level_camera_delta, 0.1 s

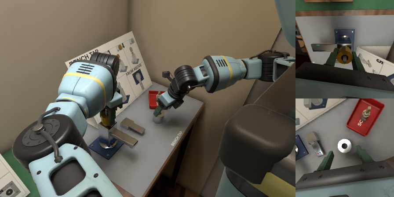R 115 578 659, -25 94 25, 72 1 69, 72. L -98 515 524, 0 100 0, -70 0 72, 41. Base. Camera 654, 5 62 78, 100 -9 0

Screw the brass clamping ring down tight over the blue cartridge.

R500500500 L501502500500554500490
